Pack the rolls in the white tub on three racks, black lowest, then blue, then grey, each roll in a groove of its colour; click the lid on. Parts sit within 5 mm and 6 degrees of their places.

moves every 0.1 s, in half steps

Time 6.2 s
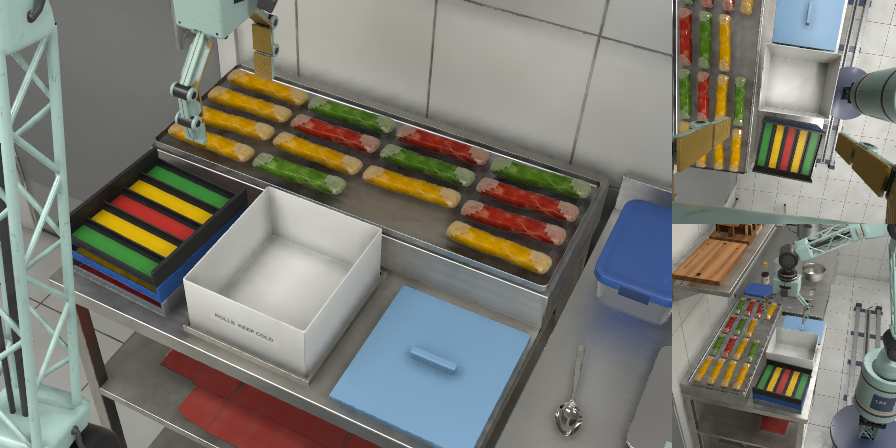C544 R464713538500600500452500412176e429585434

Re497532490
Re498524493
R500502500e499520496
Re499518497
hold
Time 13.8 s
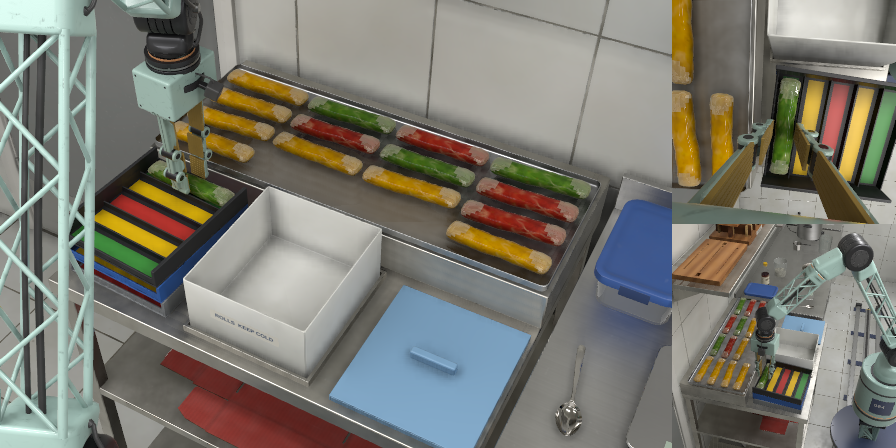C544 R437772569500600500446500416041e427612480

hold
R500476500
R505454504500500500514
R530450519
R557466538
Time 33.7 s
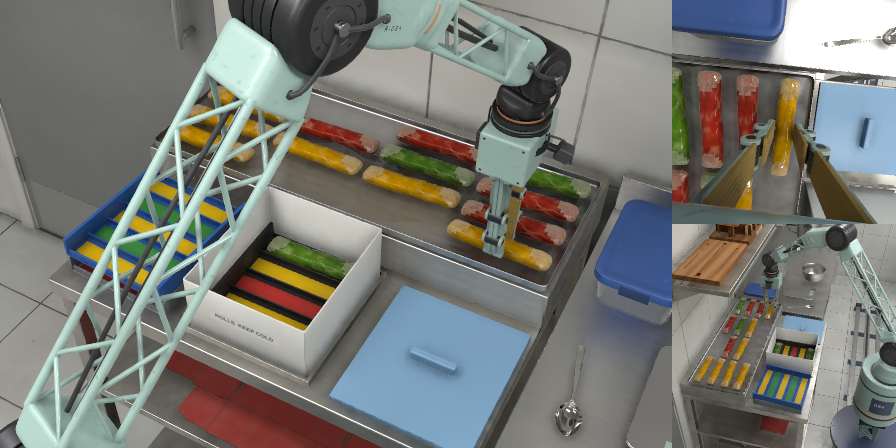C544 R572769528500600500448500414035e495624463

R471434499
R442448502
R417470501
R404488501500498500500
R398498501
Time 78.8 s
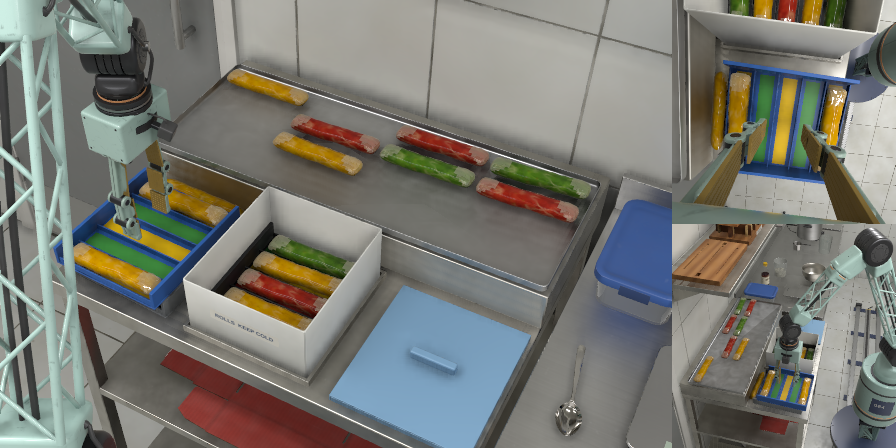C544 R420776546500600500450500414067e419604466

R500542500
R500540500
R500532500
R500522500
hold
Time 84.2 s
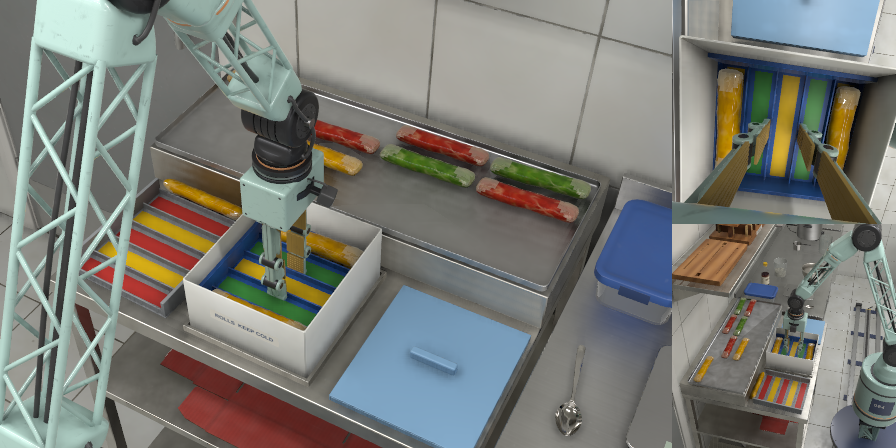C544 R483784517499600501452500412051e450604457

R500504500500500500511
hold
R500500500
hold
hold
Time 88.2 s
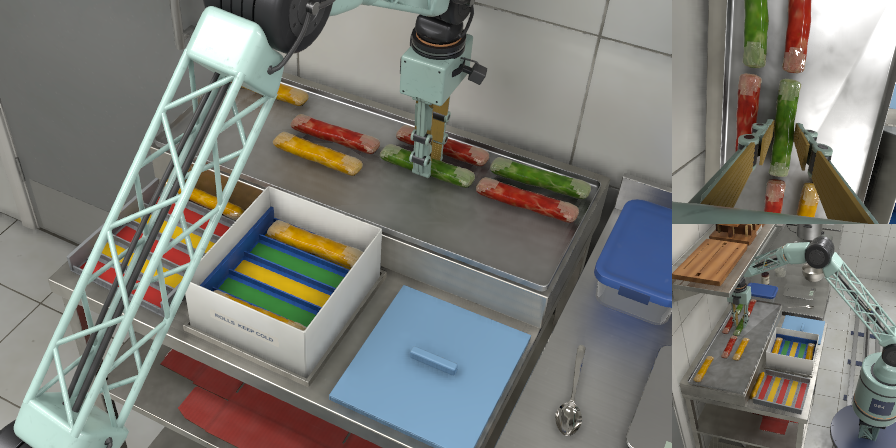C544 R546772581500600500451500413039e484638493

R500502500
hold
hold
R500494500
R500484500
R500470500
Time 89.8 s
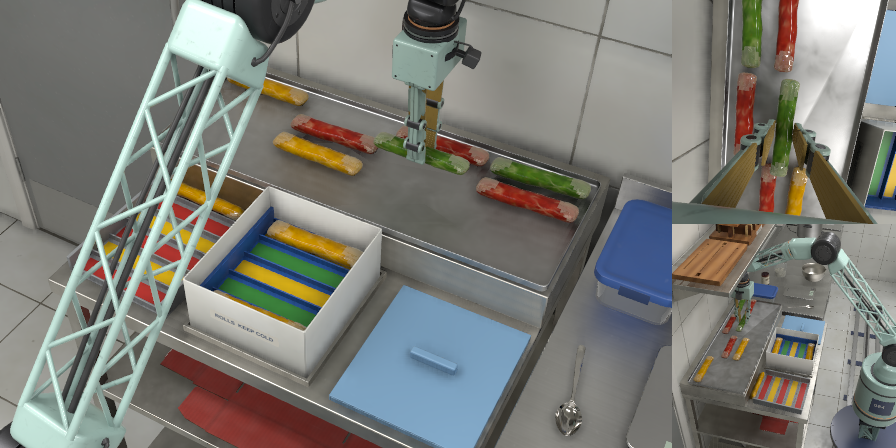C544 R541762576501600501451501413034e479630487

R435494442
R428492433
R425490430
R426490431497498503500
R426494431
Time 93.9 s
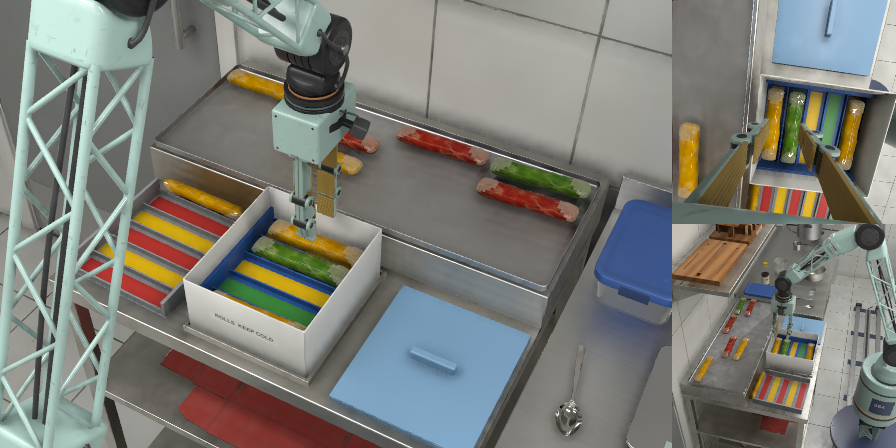C544 R498762532500600500452500412054e451603454

R608502543
R606502542
R605502544501498498500
R607504545
R610504544
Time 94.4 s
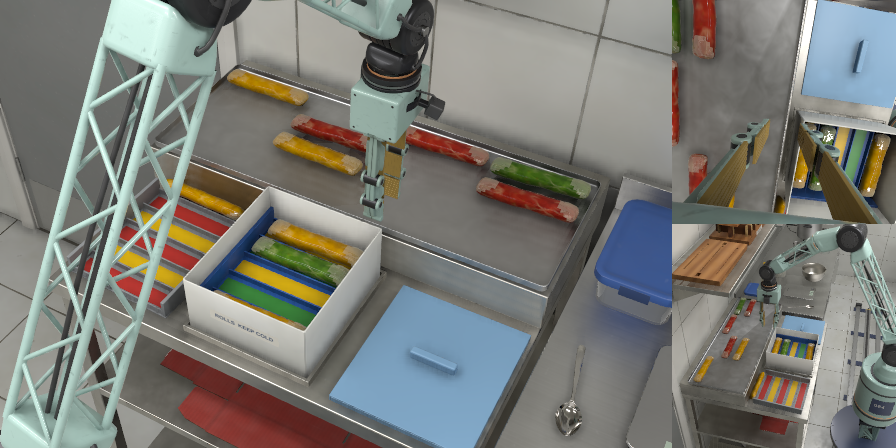C544 R526762544498600499453498412054e468613466

R608506543
R608506543
R606506542502498494500
R606506542
R607508545
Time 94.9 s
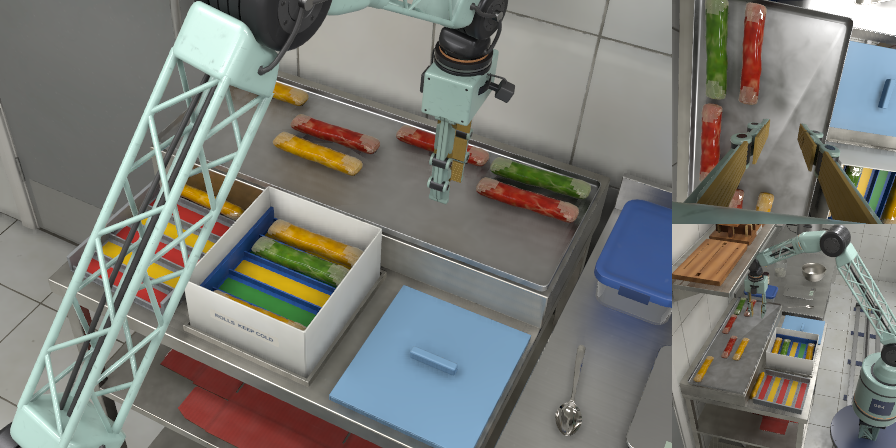C544 R554763555498600499454498411054e486627476

R608508543
R607508545
R608508543
R604510542503498497500
R595510538
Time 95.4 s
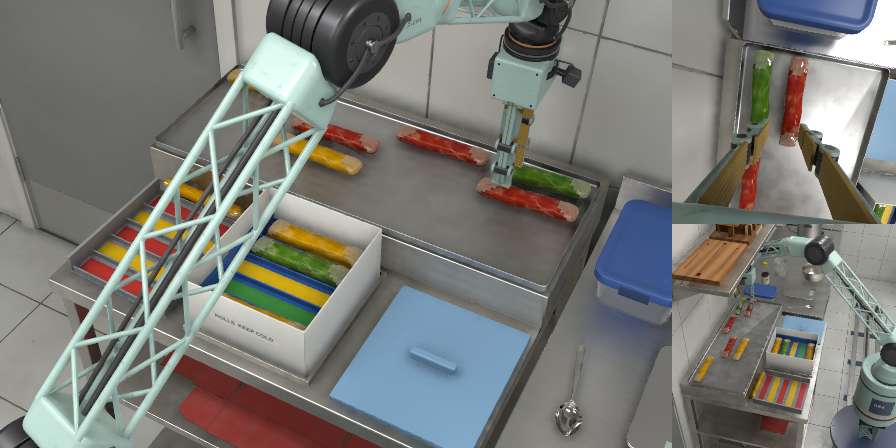C544 R582764567498600499455498411054e505647487

R581510534
R557514524
R537514517
R518510508
hold
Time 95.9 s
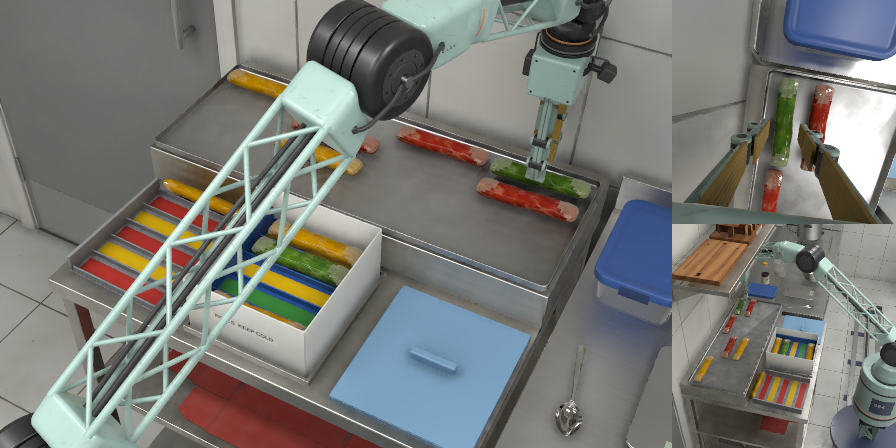C544 R596766572499600499455499411054e514661492

hold
hold
R502514501
R503526499501498498500
R503528499
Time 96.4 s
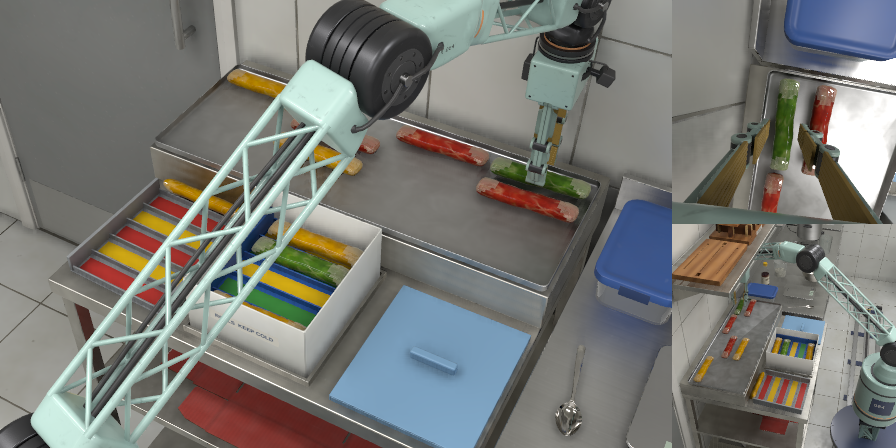C544 R596770572500600500455500411054e514660492

R503518499500498500494
R503510499
R500506500500500500479
R498502499
hold
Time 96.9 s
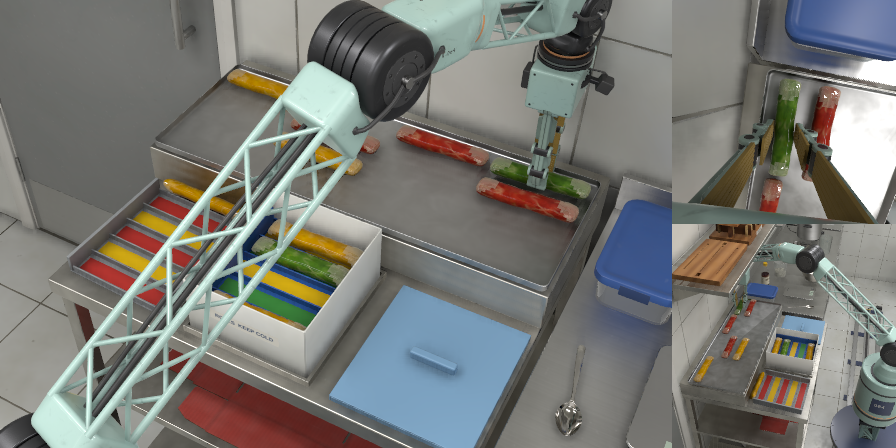C544 R597772572500600500456500410038e514661492

R500504500
hold
hold
R500494500503500499500
R500484500505500497497
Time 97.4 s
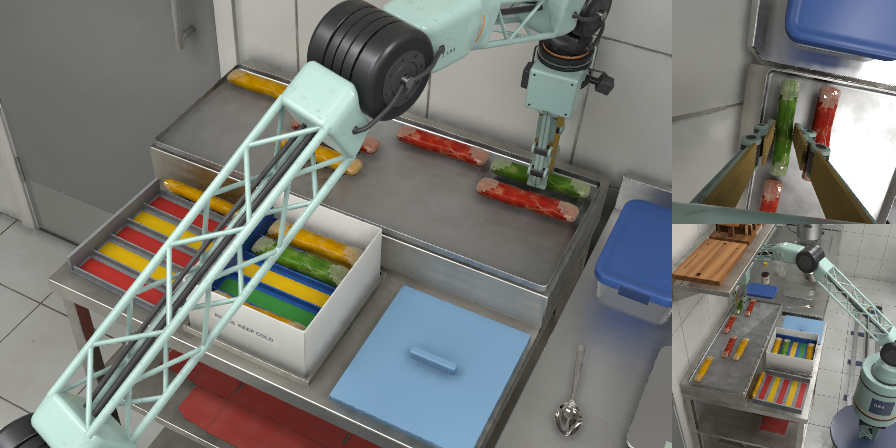C544 R597772572500600501456501410035e514660491

R500470500505500497496
R500464500505500497508
R500466500505500497500
R502470501505500497500
R502484501503500499490
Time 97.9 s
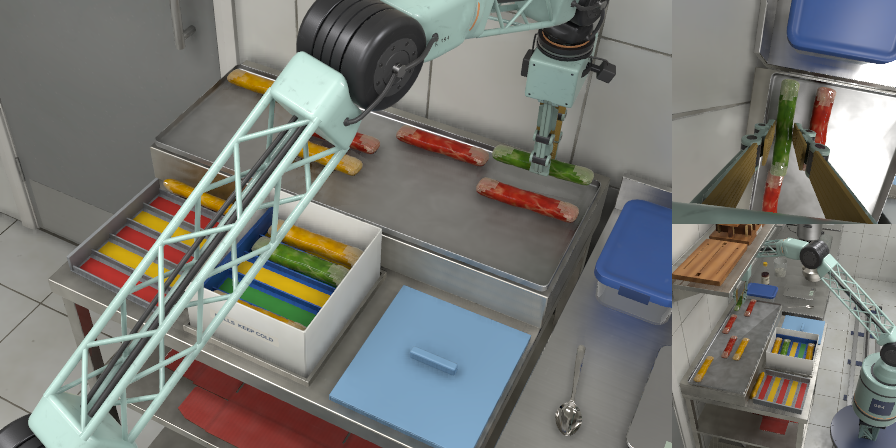C544 R597764572503600506456507410033e511654488

hold
R500500500500500500509
hold
hold
hold
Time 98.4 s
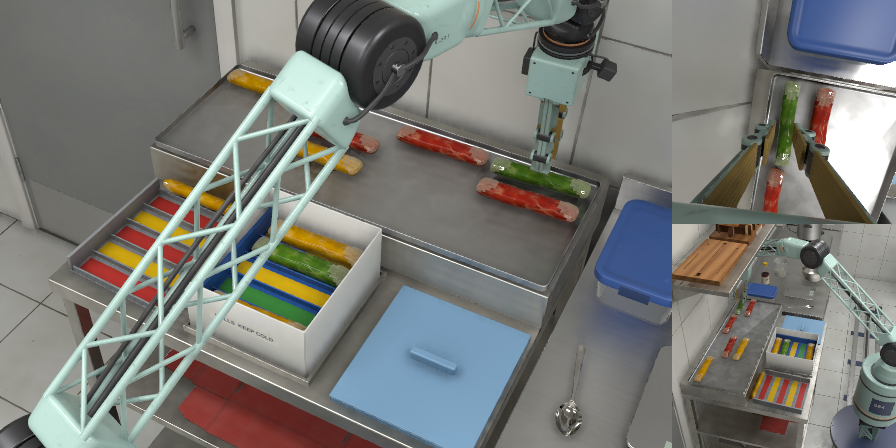C544 R597763572503600506456507410033e511654487

hold
hold
hold
R501510503495502503522
R503518503492504504500
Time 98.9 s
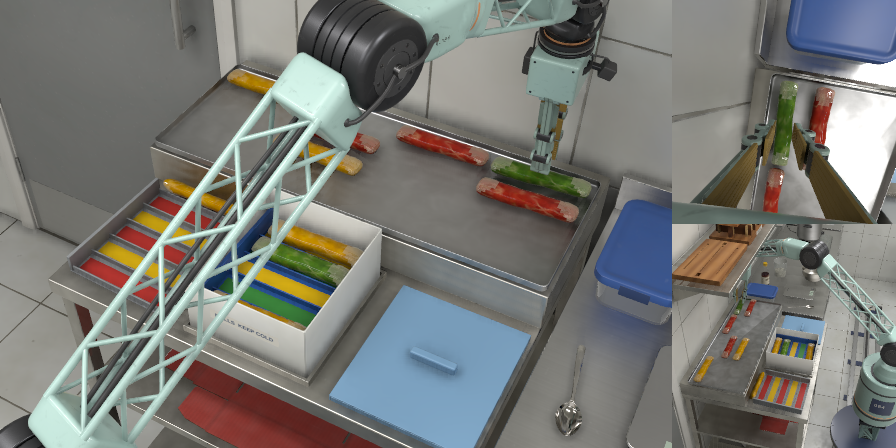C544 R597764573502600504455505411035e512655488

R503522505492502506500
R501514503492502504500
hold
hold
hold
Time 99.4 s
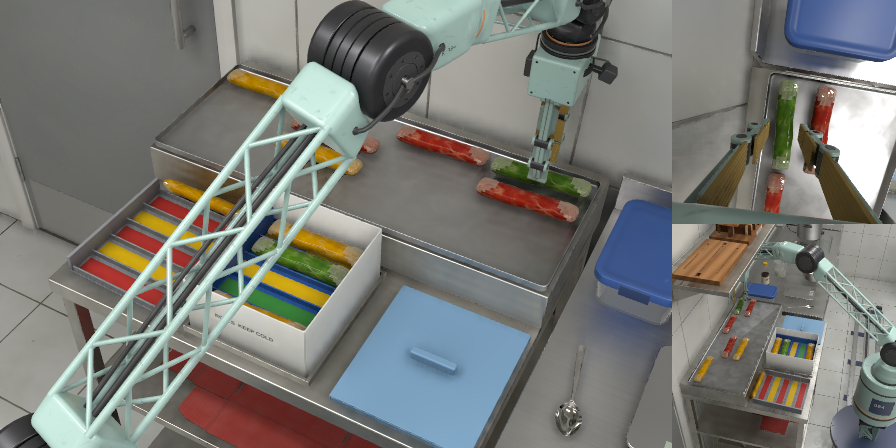C544 R597767573500600500454500411055e514662492

R500500500
R500504500
R500512500500498500500
R498522499500496500500
R499524497
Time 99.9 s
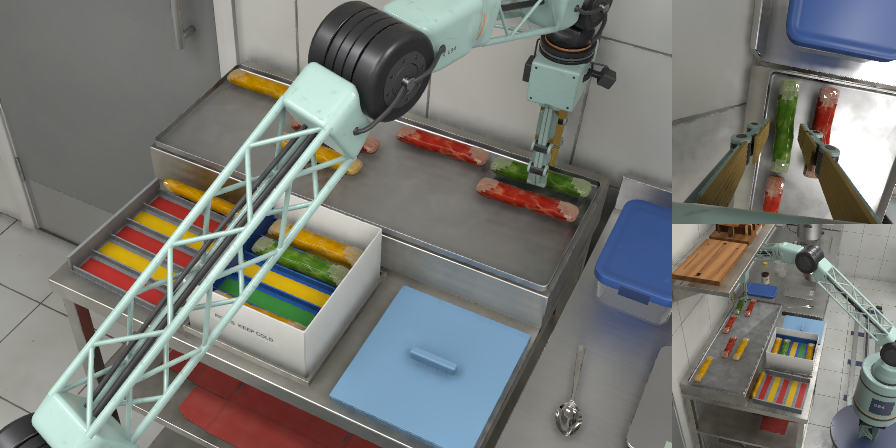C544 R597770573500600500455500411055e514662492

R499518497500498500494
R500510500
R500504500500498500478
R500502500
hold
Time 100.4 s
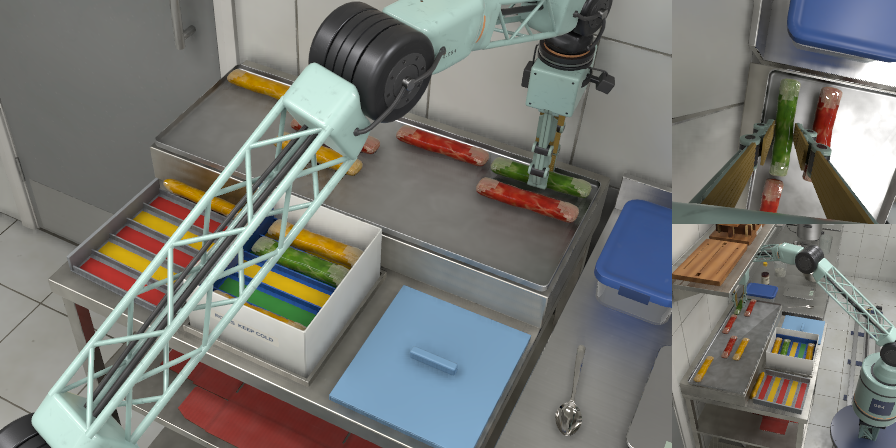C544 R597772573500600500457500410036e515662493

R500504500
hold
hold
R500494500503502499500
R500484500505502497500
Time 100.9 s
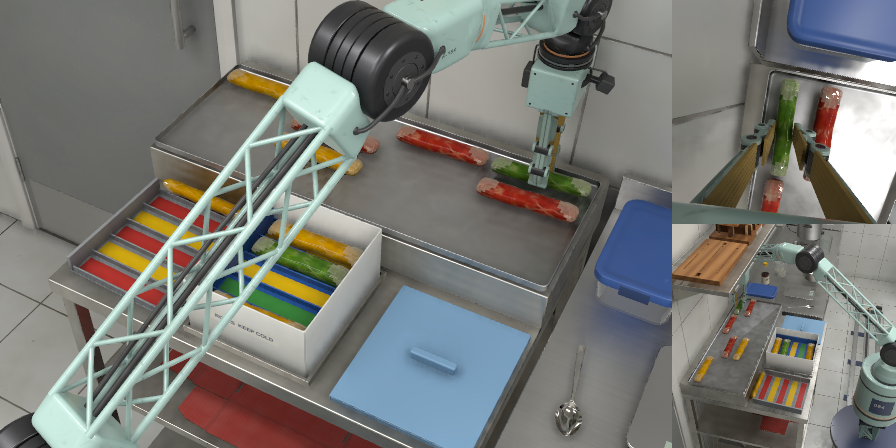C544 R597772573500600501456501410034e514661492

R500470500508500496500
R502464501508500496500
R501466498506500496500
R500472500505500497500
R500482500
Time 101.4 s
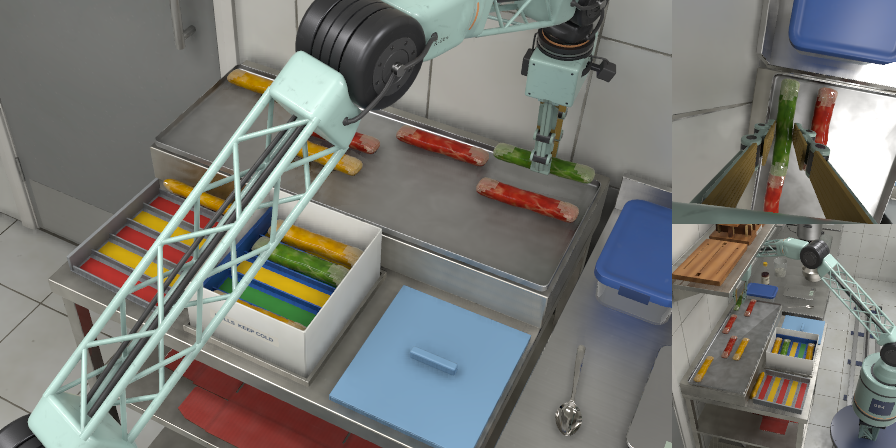C544 R597764573504600507456508410034e511654488

hold
R500500500500500500500
hold
R496498499
R484494492
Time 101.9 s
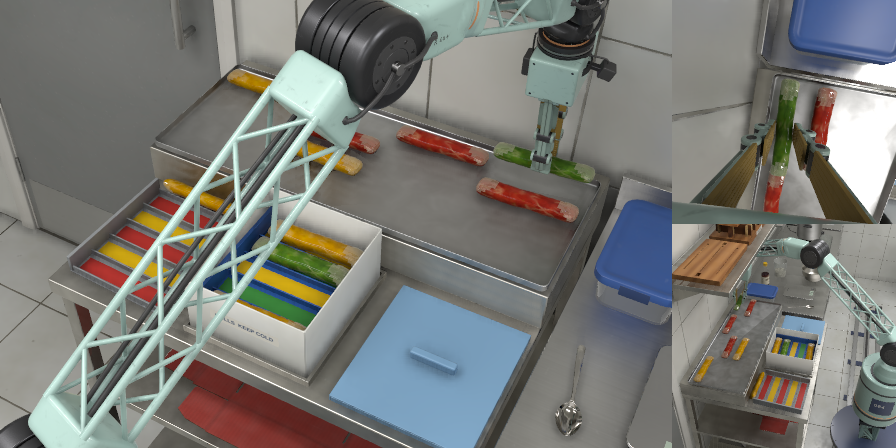C544 R597764573504600507456508410034e511653487

R466488482
R443486470
R425492460
R411492451497502501500
R404492446
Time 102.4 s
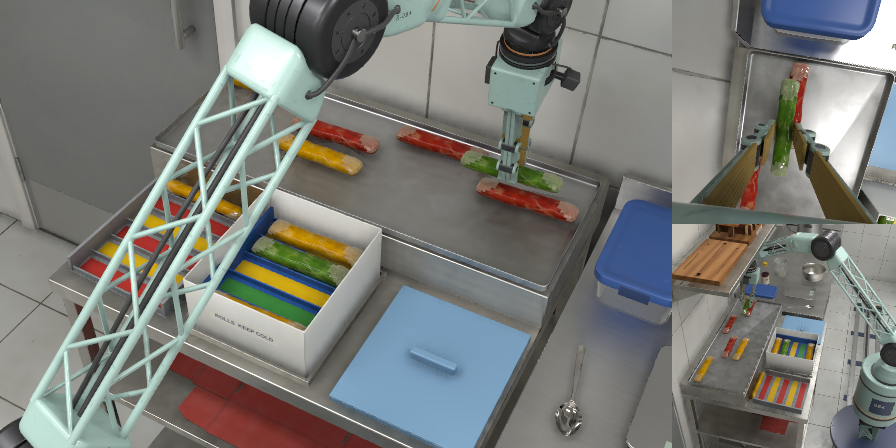C544 R578762563505600507455508411034e499637479

R400494447497500503500
R400494445494500504500
R402494446
R402492448
R400492445496502505500
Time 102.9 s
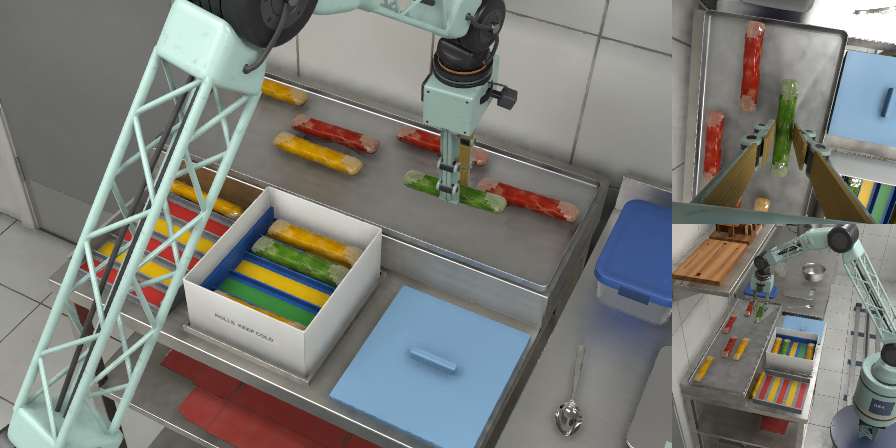C544 R551760548504600506455507411034e481619468

R400494445494502506500
R400496447
R402496448
R402496446496502505500
R402498448
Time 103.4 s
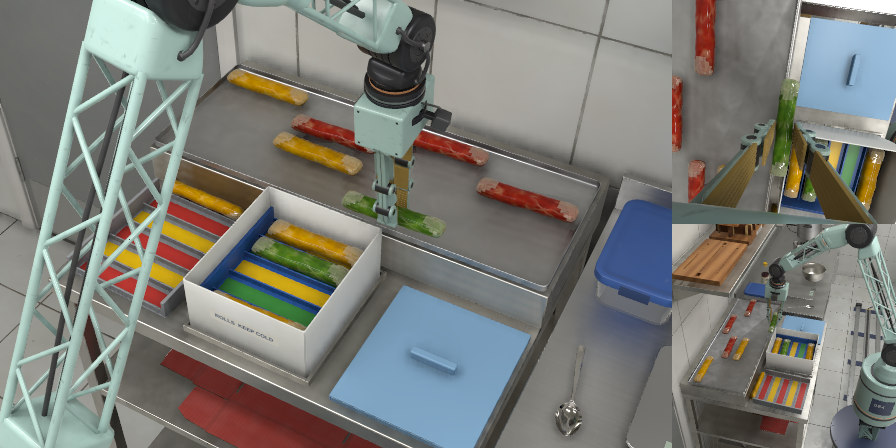C544 R525760533503600505453506412034e464607455

R402498448494502506500
R400498445
R400498447
R400498447496500505500
R402498448
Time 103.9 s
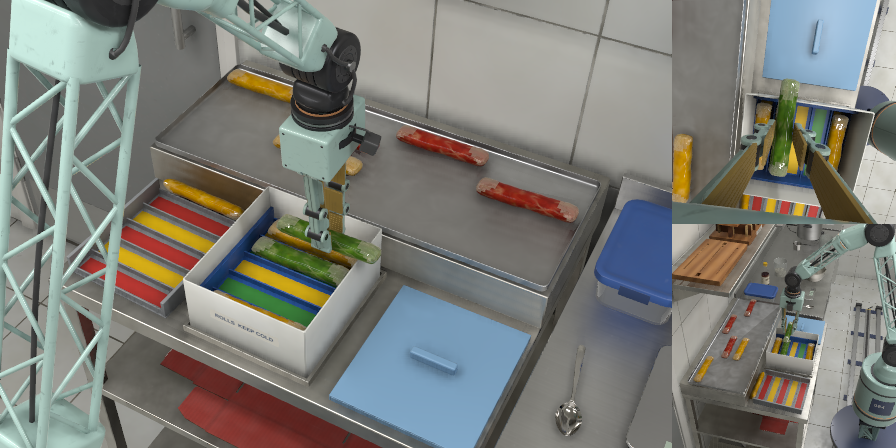C544 R498760518503600503453504412034e448598443

R405498449494502504500
R412498453
R426500462496500507500
R446498471
R466498482
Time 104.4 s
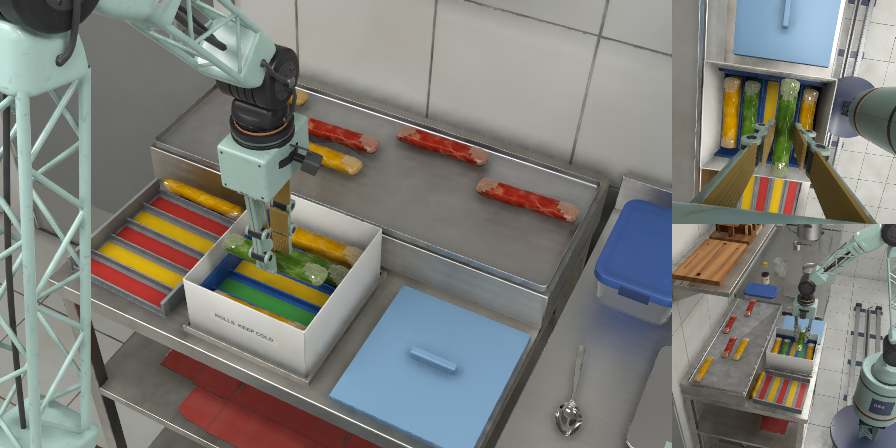C544 R479760508502600501452502412034e436594432

R483498494
hold
hold
hold
R502516501
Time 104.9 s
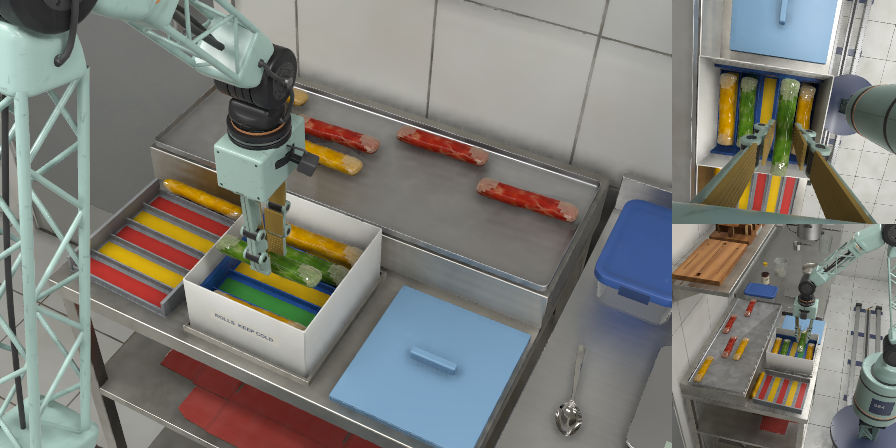C544 R477760507500600500452500412034e436594432

R500536500
R500556500
R500562500
R502560501
R500552500
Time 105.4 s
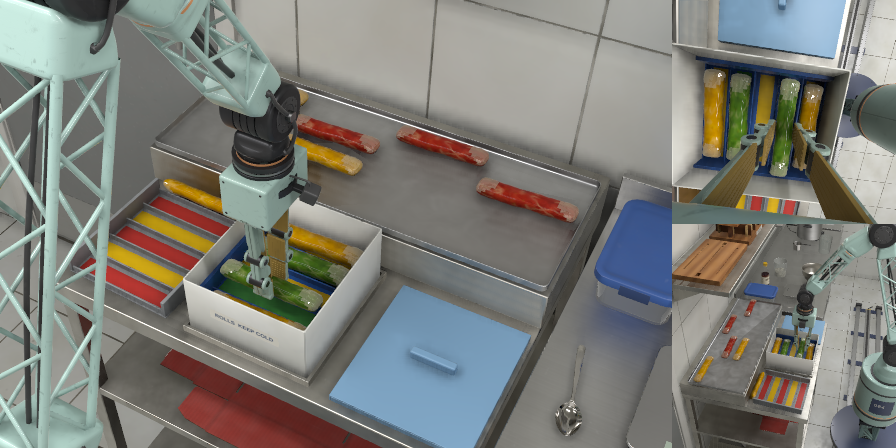C544 R477775507499600500452499412034e442597442

R498536499
R500526500501500498506
R501514498
hold
hold
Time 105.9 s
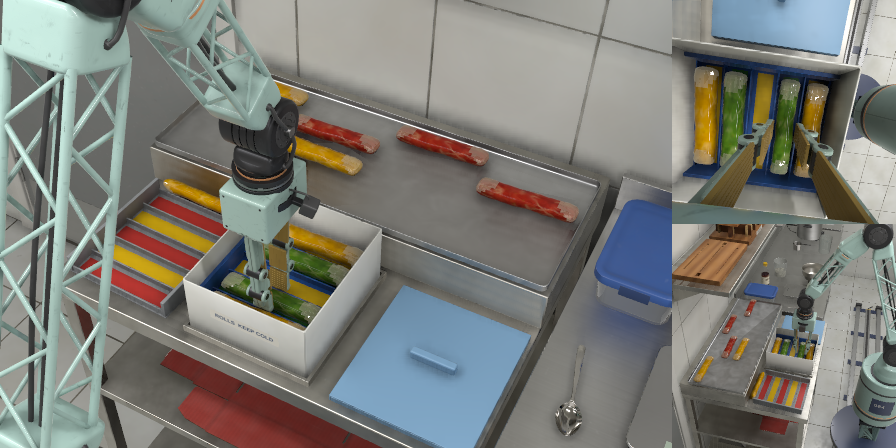C544 R477780507500600500452500412040e444599447

hold
hold
R500486500
R499470502
R498454499
R501446504
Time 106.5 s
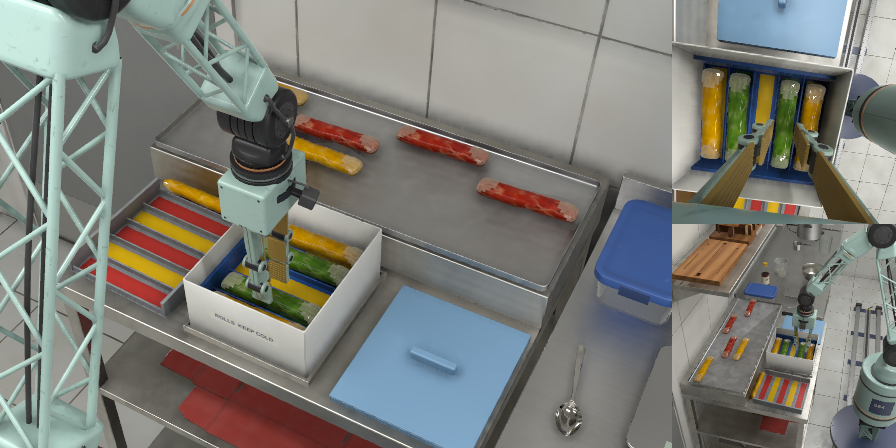C544 R477775507500600500452501412040e442597442

R506438521
R510438546499502502514
R515460573
R519486593
R523502605498502499500
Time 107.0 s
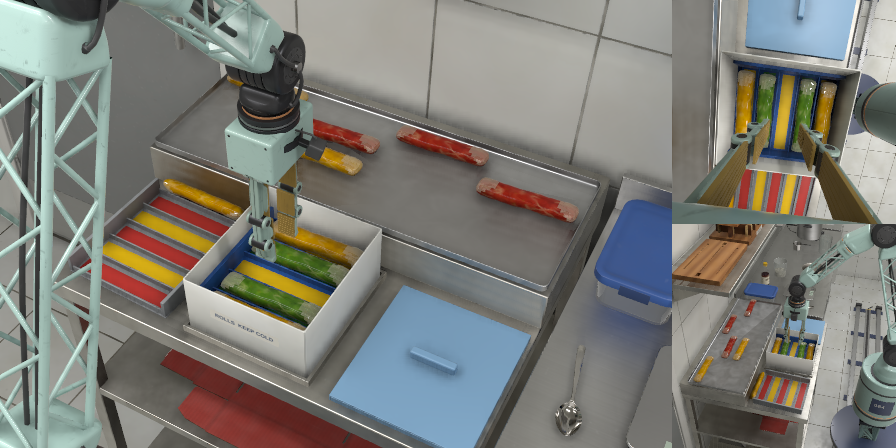C544 R480762521500600500451500413054e441598444

R522502604500502500500
R522502604
R522504604504502499500
R521504606
R523504605504502499500
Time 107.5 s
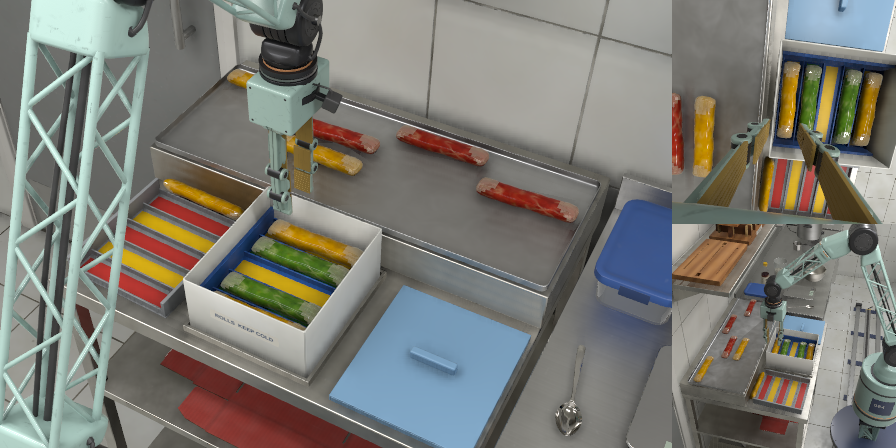C544 R486762549500600498450499414054e447606464

R523504605
R522506604504502499500
R522508604504502499500
R523512601504502499500
R520512589
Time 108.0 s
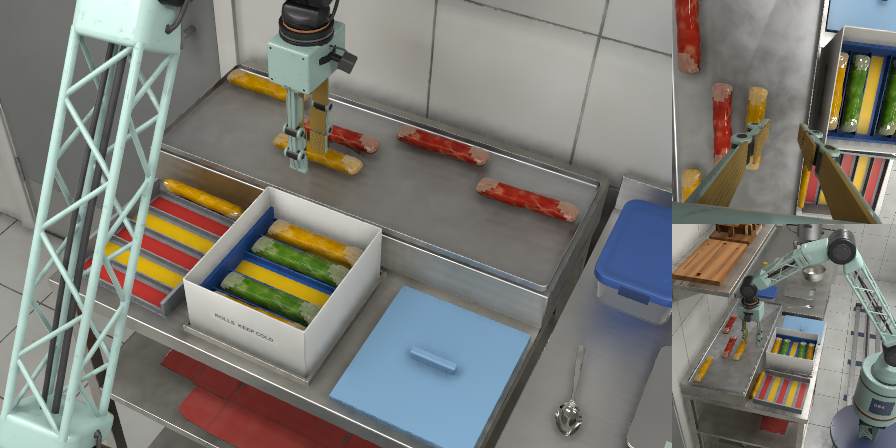C544 R492763577499600498448498414054e453619484

R515512575
R511510554
R507508536504502499500
R504504518
hold
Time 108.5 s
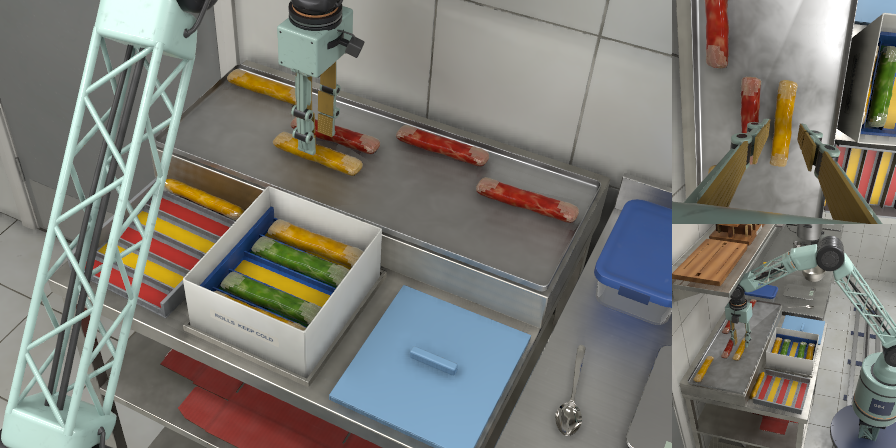C544 R494765589499600499447499415054e456626493

R500500500503500499500
hold
R500504500
R500518500
R500534500
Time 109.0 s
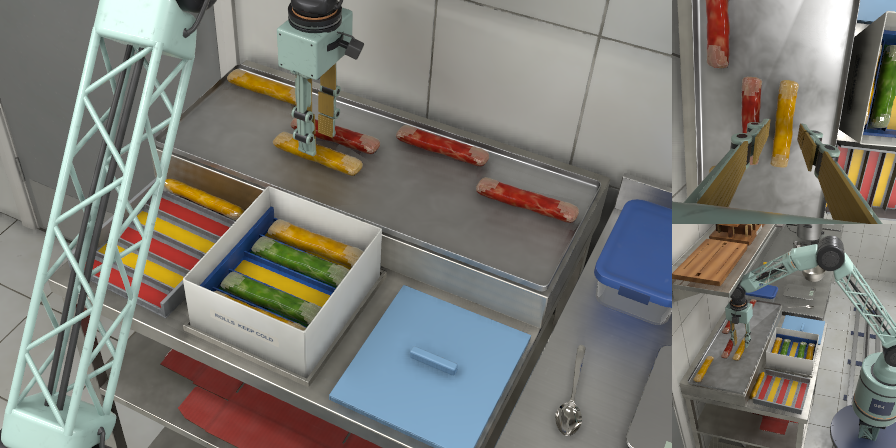C544 R494766590500600500447500415054e456626493

R500534500500498500500
R500526500500498500494
R502512501
R502506501500500500481
R500502500
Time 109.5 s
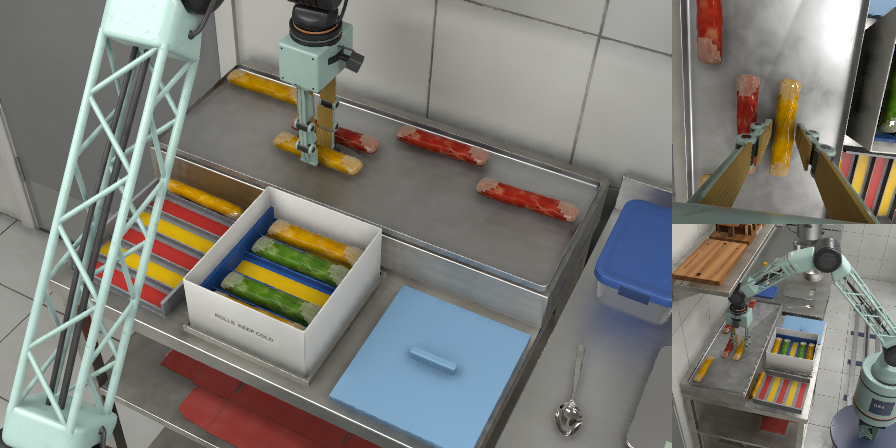C544 R494772590500600500448499414039e457628496

R500502500
hold
hold
hold
R500494500
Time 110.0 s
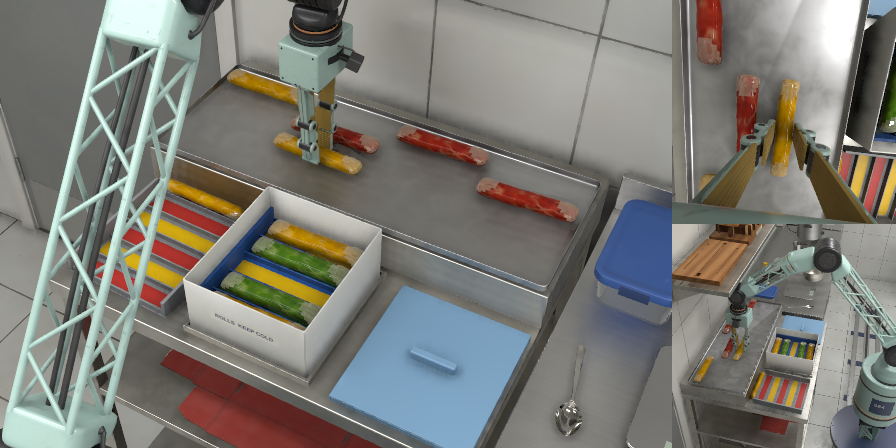C544 R494772590500600500448500414034e457628495

R500484500
R500470500
R500464500
R500466500
R500472500
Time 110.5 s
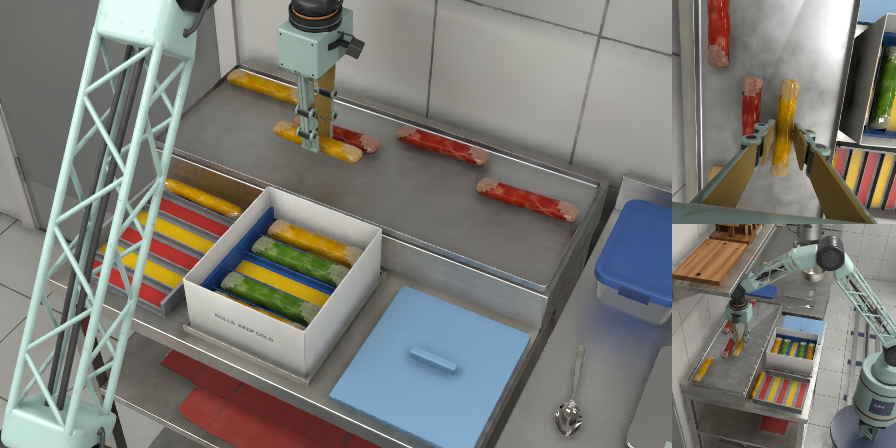C544 R494765590500600500448500414034e456626493

R500486500500500500500
hold
R500500500
hold
R499496497
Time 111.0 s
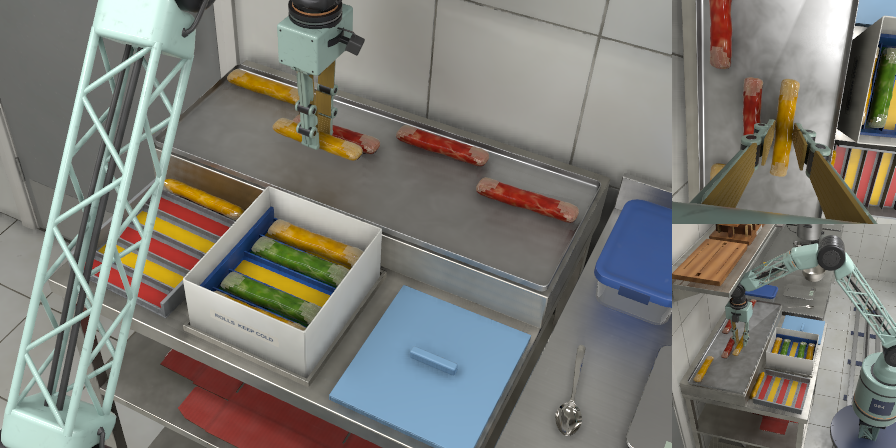C544 R494764589500600500448500414034e455625492

R497490484
R495482466
R490482442
R488488422500498500500
R485492406
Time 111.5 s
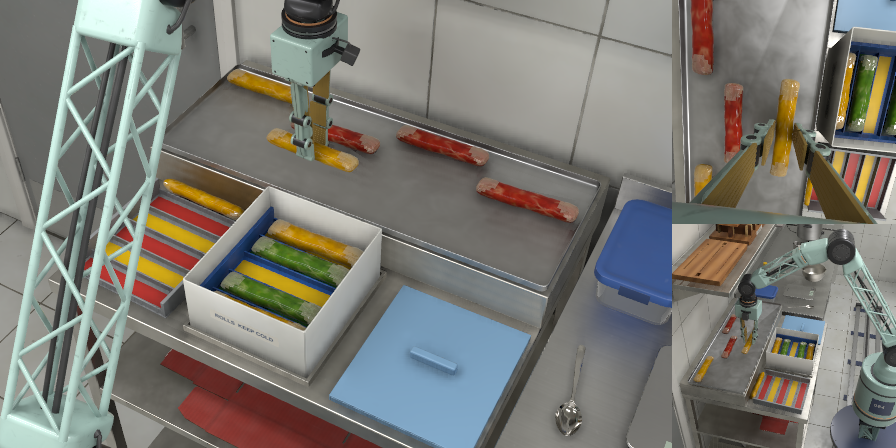C544 R492761575500600501449501414034e453618483

R483492395
R482494390497498501500
R482496390
R482498390496498501500
R482498390496498501500
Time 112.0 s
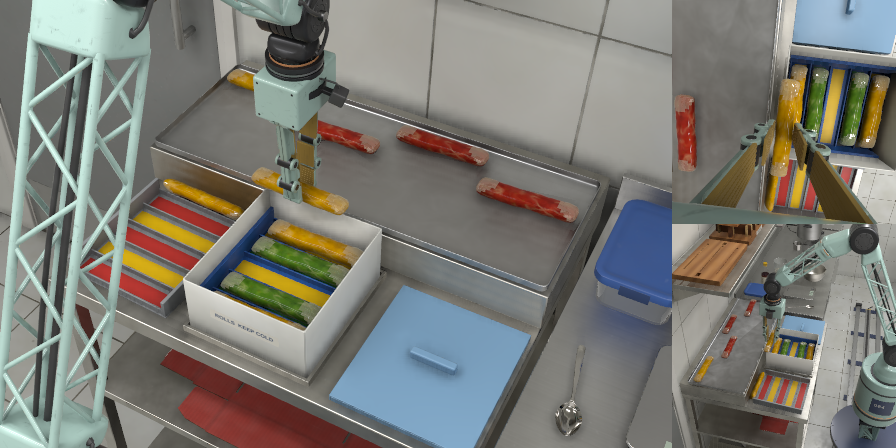C544 R487760546500600502450502413034e447605461

R482498392496498501500
R483498395
R486498404496498501500
R488498422
R490498444
